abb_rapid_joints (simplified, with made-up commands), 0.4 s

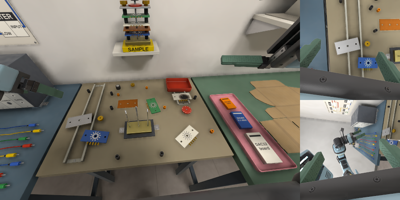R joints 128 85 -71 130 -28 33 29, 412 -190 372, 33 94 -10, 30 -21 -93, 110. L joints 161 72 -109 128 -89 75 42, 477 300 214, 48 -12 -87, -25 -97 0, 110. Torso joints 346. Base. Head -5 48. Camera 213 -7 435, 67 -6 -74, -9 -100 0
T_ROB_R: MoveAbsJ [128.3,84.9,-71.1,130.0,-28.4,33.5,28.6], v10, fine, tool0;
T_ROB_R: g_MoveTo 110.0;
T_ROB_L: MoveAbsJ [160.9,71.7,-109.0,127.7,-88.6,75.2,42.1], v10, fine, tool0;
T_ROB_L: g_MoveTo 110.0;
Set_torso [346.2];
Set_base [0.0,0.0,0.0];
Set_head [-5.1,47.6];

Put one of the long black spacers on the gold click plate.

T_ROB_R: MoveAbsJ [143.3,77.6,-87.6,129.3,-48.8,46.5,36.1], v300, fine, tool0;
T_ROB_L: MoveAbsJ [161.9,71.6,-109.4,127.6,-88.2,75.2,42.0], v10, fine, tool0;
Set_torso [343.5];
Set_base [-0.1,0.0,0.0];
